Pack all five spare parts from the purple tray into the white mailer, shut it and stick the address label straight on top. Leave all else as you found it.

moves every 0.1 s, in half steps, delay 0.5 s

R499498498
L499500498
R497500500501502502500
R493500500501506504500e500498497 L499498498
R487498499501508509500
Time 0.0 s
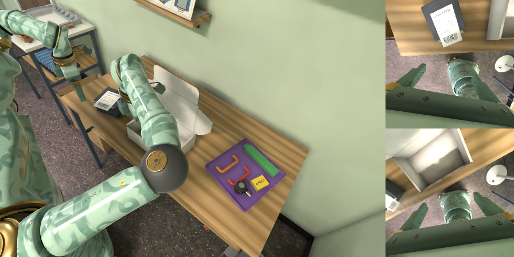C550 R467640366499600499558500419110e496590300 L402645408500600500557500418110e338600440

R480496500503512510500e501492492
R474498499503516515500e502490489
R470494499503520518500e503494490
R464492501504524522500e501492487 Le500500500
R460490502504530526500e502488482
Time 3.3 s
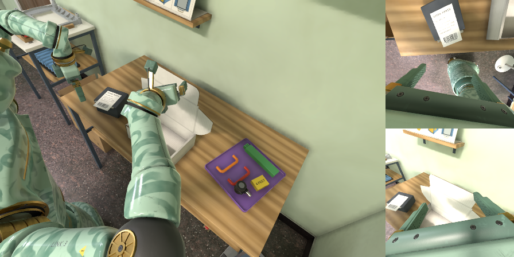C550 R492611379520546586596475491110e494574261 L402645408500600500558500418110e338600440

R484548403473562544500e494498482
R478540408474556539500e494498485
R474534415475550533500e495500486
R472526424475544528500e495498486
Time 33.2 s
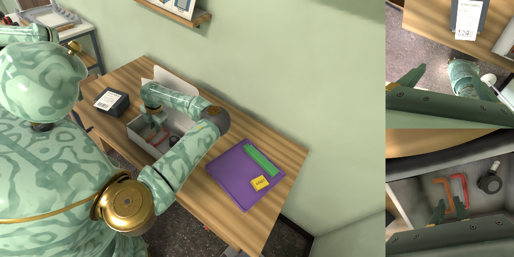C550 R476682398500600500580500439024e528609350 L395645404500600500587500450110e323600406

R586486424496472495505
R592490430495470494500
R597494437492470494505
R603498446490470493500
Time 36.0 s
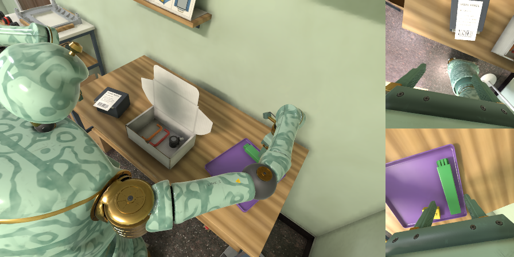C550 R595676370500600500580500560067e555620310 L395645404500600500587500450110e323600406

R498524499
hold
hold
R501500498500500500460
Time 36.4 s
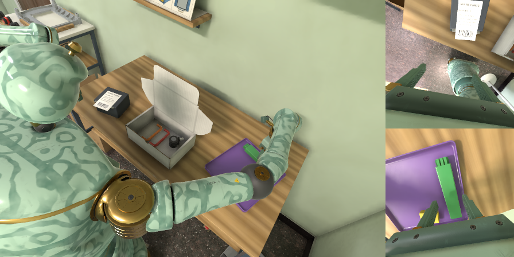C550 R596681370500600500579500561059e554624312 L395645404500600500587500450110e323600406

R500500497500500500460
R498498499501500498460
R500498500501500498490
R500498500500500500490
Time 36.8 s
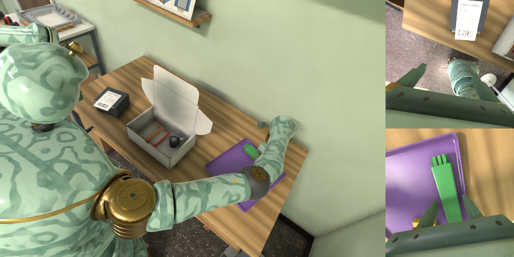C550 R596690371500600500578500562059e554627312 L395645404500600500587500450110e323600406

R498498499500500500490
hold
hold
hold
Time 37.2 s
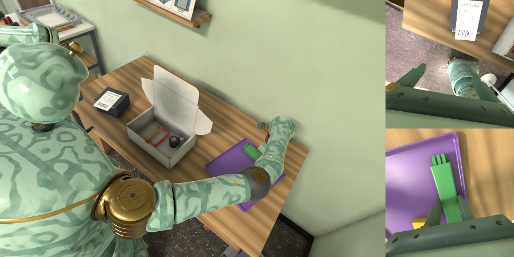C550 R596691370500600500578500562037e554627312 L395645404500600500587500450110e323600406

hold
hold
R500484500
R498466499
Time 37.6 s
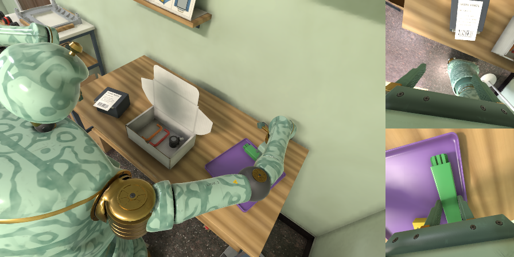C550 R596690370500600500578500562037e554627311 L395645404500600500587500450110e323600406

R486442492
R468430482502498501500e514462453
R441440465503498502500
R414462451504496505500
R402476447504494505500
R399478452502494504500
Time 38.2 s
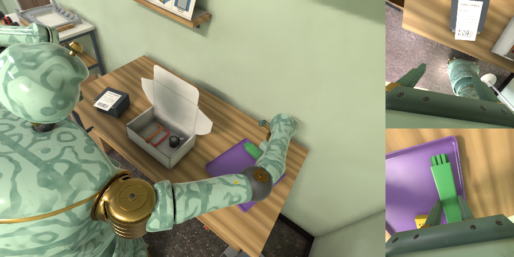C550 R595686370501600500578499562037e554626311 L395645404500600500587500450110e323600406

R395476457500494503500
R395476462499492504500
R393476468499490504500
R390476475499490502500
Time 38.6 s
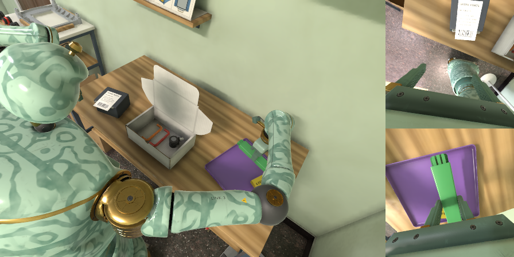C550 R581675362500600503577498564037e557619295 L395645404500600500587500450110e323600406

R389476487499490502500
R389476497496490502500
R387480507496490502500
R387482517497488500500e504478567
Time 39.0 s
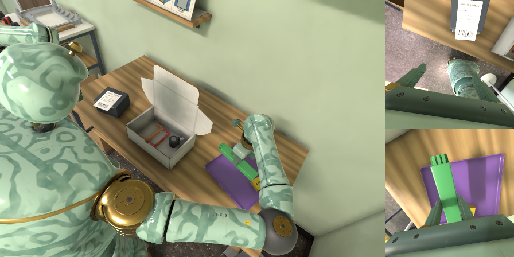C550 R562670355499600504574498567037e557618280 L395645404500600500587500450110e323600406

R391486528497490500500e500474586
R394490538497492500500e493474603
R396494549497492500500e485474614
R399500555498492499500
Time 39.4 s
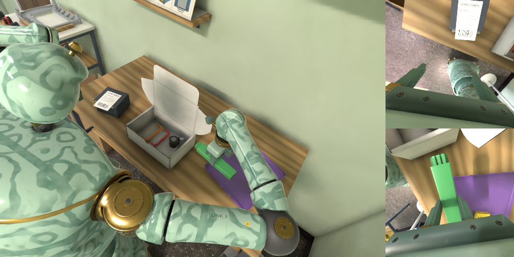C550 R535664351499600503568499573037e557616280 L395645404500600500587500450110e323600406

R403504563
R408506567
R413510570502498501500
R415518574
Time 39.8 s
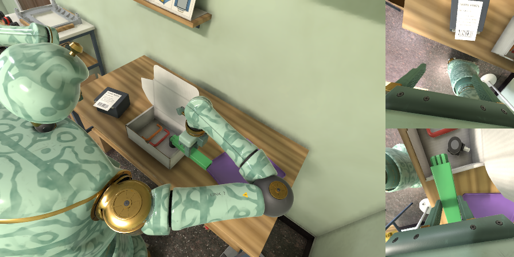C550 R513662358500600500563500578037e557611297 L395645404500600500587500450110e323600406

R425534567502500501500
R439554557
R466576534
R486588512
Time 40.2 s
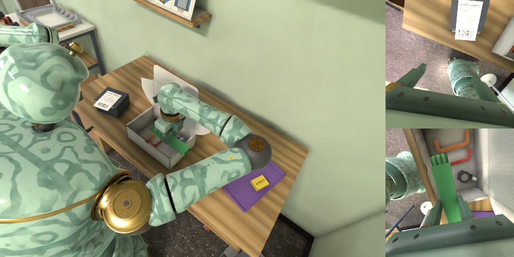C550 R492663372501600499561500579037e549607323 L395645404500600500587500450110e323600406

R497576500
R498554499
R498528499
R500514497
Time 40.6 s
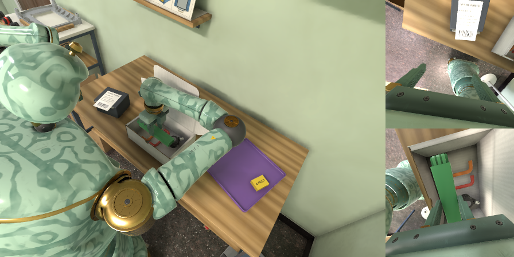C550 R478672385501600499561500580037e537610342 L395645404500600500587500450110e323600406

hold
hold
R498500499
hold
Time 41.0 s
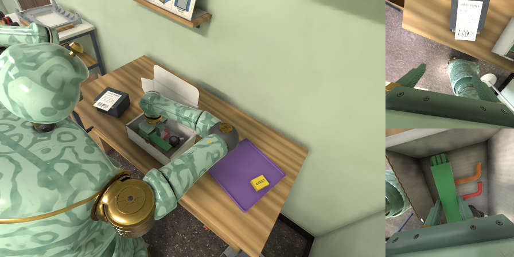C550 R477687386500600500561500580037e536621344 L395645404500600500587500450110e323600406

hold
hold
R500500500500500500513
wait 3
R498490499
R500478500e501492498
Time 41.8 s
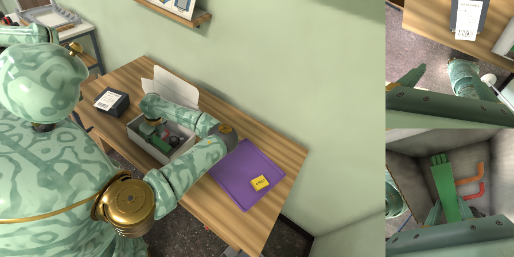C550 R477688386500600500561500580037e536623344 L395645404500600500587500450110e323600406

R503456495
R508428489
R523420475503502500505
R545434451504504498500
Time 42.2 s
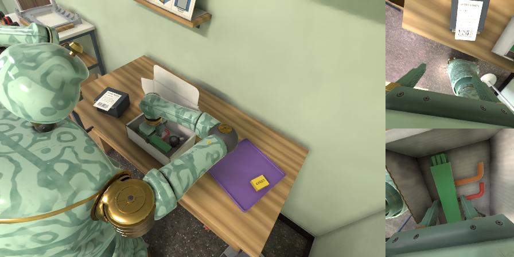C550 R477688386500600500561500580050e536623344 L395645404500600500587500450110e323600406

R567454435504504498510
R578468428503504500500
R586482428500504500505
R591492432
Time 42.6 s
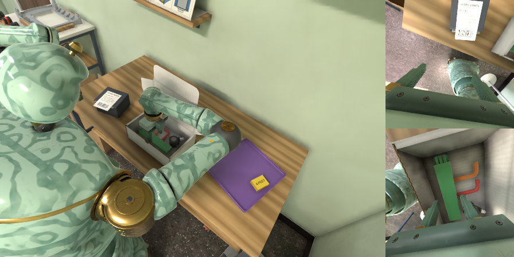C550 R478678385500600500561500580050e537617343 L395645404500600500587500450110e323600406

R594500437498502499505
R596506441497504498500
R600514446497504498505
R604518451496504499500
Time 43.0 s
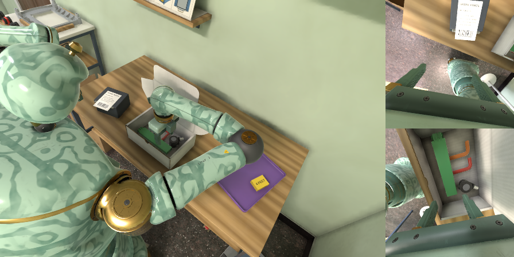C550 R491667372501600504563497578060e548609326 L395645404500600500587500450110e323600406

R606522455496506499505
R607524461496506499500
R605524467496508499505
R609522472496510499500
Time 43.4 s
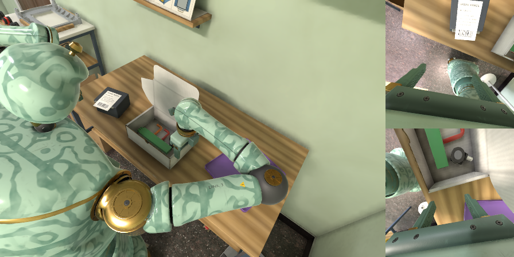C550 R509666360501600504564497577070e556611301 L395645404500600500587500450110e323600406

R611522476497510498503
R608520479498512499500
R610516483498516499500
R613512487498518499500
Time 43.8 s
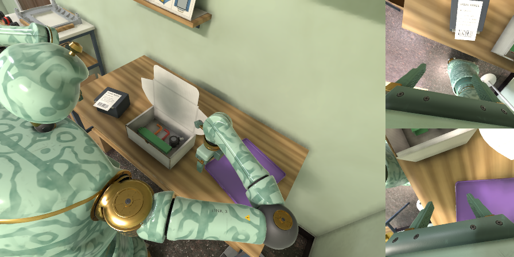C550 R534671350500600501567499574080e557616281 L395645404500600500587500450110e323600406

R611506493501520498500
R603502497503522500500
R582500499501518498500
R556498501501512498500
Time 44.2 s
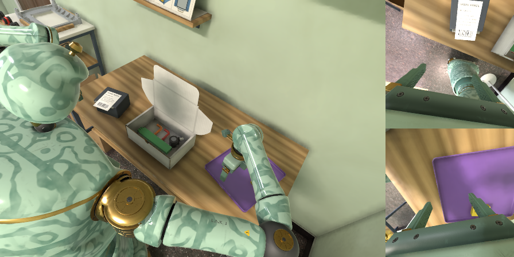C550 R554675345500600499572500569088e556619273 L395645404500600500587500450110e323600406

R532498500501508498500
hold
hold
hold
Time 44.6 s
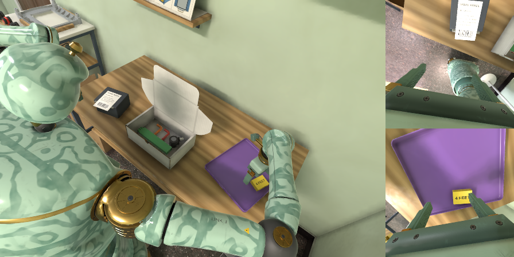C550 R581677343499600499582501557088e556619276 L395645404500600500587500450110e323600406

R503528500500504497497
R506556499501510498500
R504558501500510500497
R502548501500506500497
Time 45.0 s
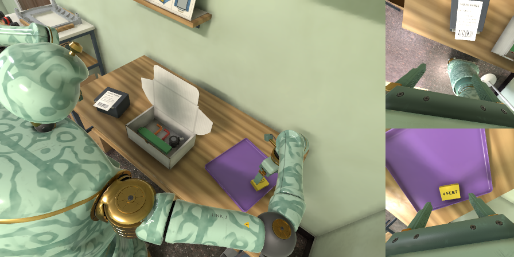C550 R589677343499600500586501551088e557620279 L395645404500600500587500450110e323600406

R500538500500504500497
R501530498
R501516498501500498500
hold
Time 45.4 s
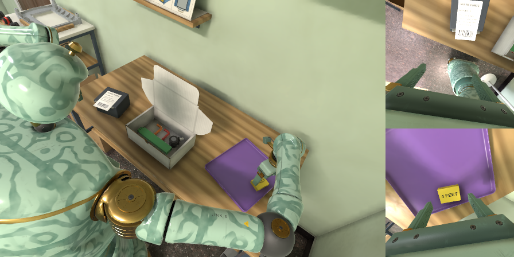C550 R589683343500600500588500548085e557621279 L395645404500600500587500450110e323600406

hold
R500498500500500500497
R500500500
R498500499500500500497
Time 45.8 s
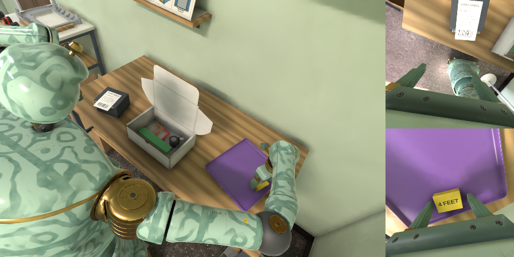C550 R590692343500600500589501545081e557624281 L395645404500600500587500450110e323600406

hold
R500498500500500500497
R500498500
R500498500500500500497
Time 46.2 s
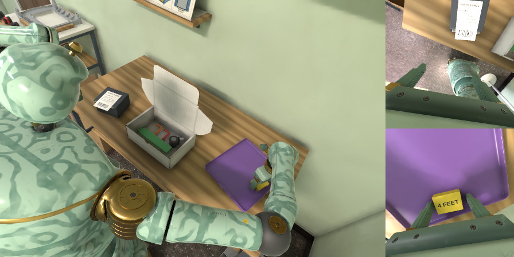C550 R590693344500600500589500545078e557624280 L395645404500600500587500450110e323600406

hold
R498498499500500500497
hold
R500500500500500500497
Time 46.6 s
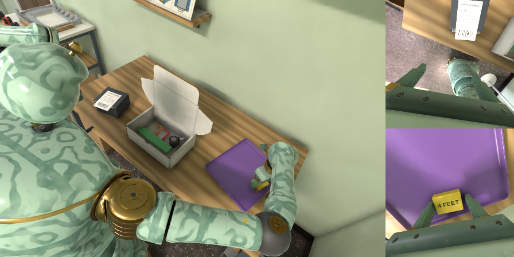C550 R590693344500600500589500545072e557624280 L395645404500600500587500450110e323600406

hold
R498500499500500500497
R498498499
R501498498500500500497
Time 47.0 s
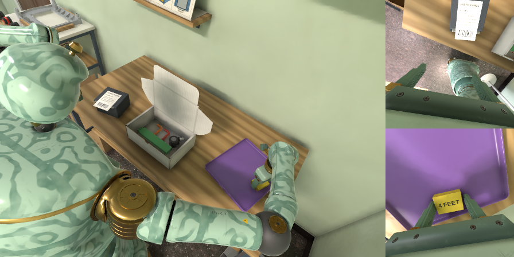C550 R590693344500600500589500545066e557624280 L395645404500600500587500450110e323600406

hold
hold
hold
R497488500
